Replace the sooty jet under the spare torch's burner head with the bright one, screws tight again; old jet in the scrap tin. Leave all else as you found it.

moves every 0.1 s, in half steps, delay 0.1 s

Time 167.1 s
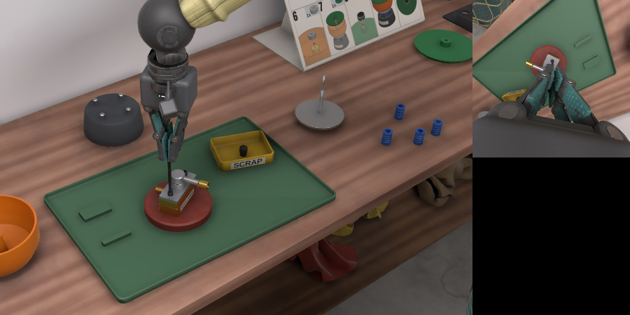C540 R476696498500600501401500516004e582582510

R490502498500404500500
R489502497500390500500e501550567
R490500494500384500500e499554568
R492498493500384500500e497552560
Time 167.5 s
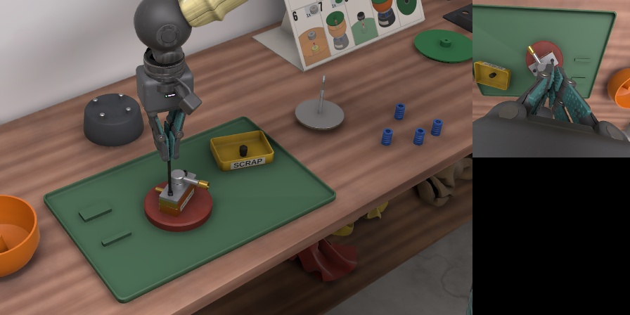C540 R474696497499600501416500445004e582592524

R493500490500384500500e497550551
R496500488500386500500e496550545
R498500487500388500500e496548540
R501500488500390500500e496546536
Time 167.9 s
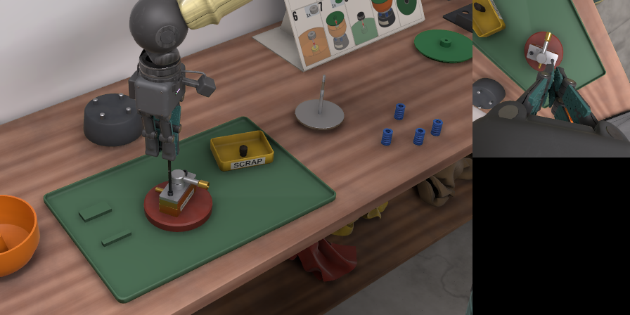C540 R473696496499600500488500401004e582603535

R503502489500390500500e497544533
R504500491500390500500e499544532
R506500490500388500500e498542530
R509500491500390500500e499540528
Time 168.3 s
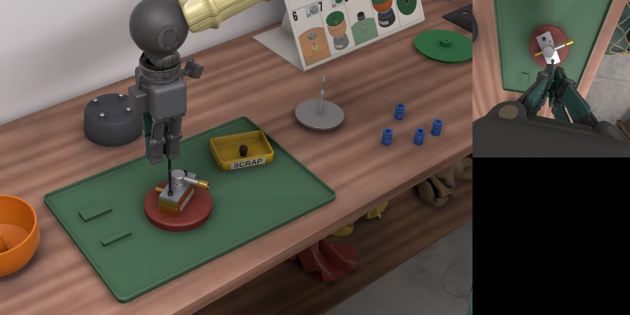C540 R474696493499600500566500425004e581612542

R511500495500392500500e502538526
R512500496500394500500e501538524
R511500499502394499500e500536522
R510500502500394500500e502536521
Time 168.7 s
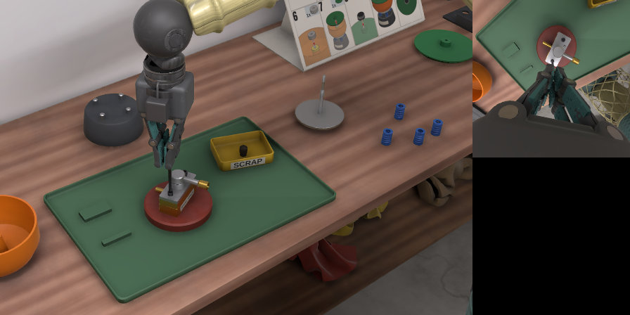C540 R476696492500600500600500496004e582620547

R508500503500394500500e504536521
R509500504500394500500
R508500507500394500500e503532519
R508500507502396499500e500534518
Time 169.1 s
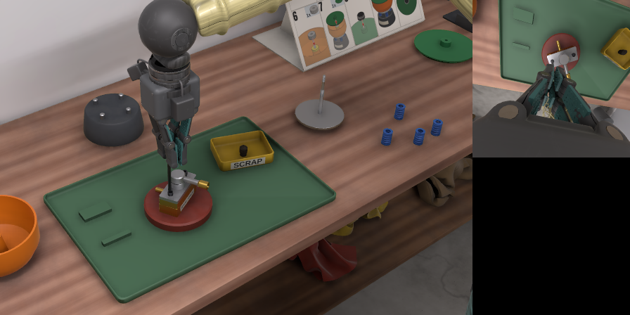C540 R478696493500600500572500570004e583628552

R505502509502396499500e501532515
R502502508500396500500e499530512
R500500509500404500500e501526511
R500500509500422500500e500522509
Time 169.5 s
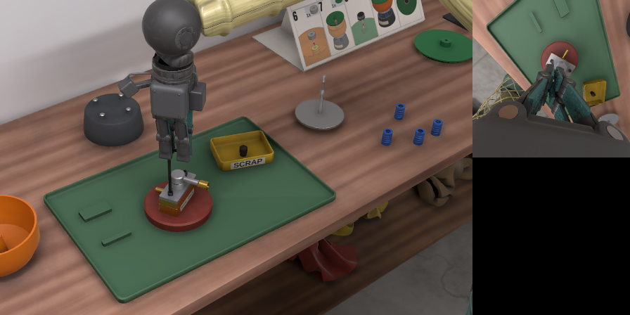C540 R479696495500600501502499600004e583634555

R500500504500442500500e498516505
R501504502500470500500
R500506500
R499508498
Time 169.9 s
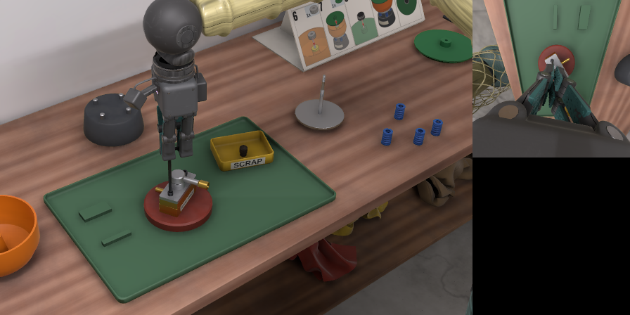C540 R479697496500600501467499595004e583637556

R499508498
R500506500502500499500
R500504500
hold
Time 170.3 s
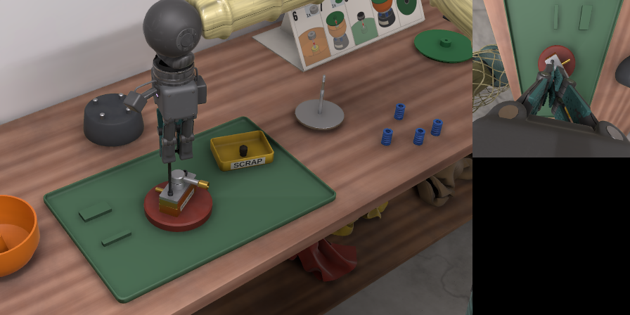C540 R479697496500600501467499594004e583637555

hold
R501504497500524500500
R500504496500552500500e500490496
R499504494500578500500
R498504492500594500500e497478490
